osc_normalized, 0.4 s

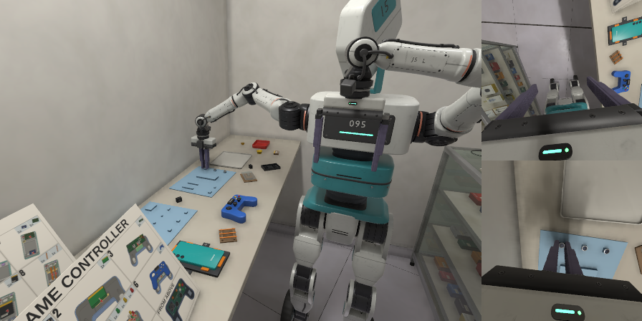R -84 -738 25, 0 0 -100, -4 100 0, 15. L 373 -15 348, 0 0 -100, 0 -100 0, 128. Base. Camera 1049 4 611, -84 -39 -38, -42 91 -1

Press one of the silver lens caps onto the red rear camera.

[0.157, 0.068, 0.286, 0.009, -0.009, 0.096, 0.81, 0.000, 0.000, 0.000, 0.000, 0.000, 0.000, -1.00, 0.000, 0.000, 0.000]
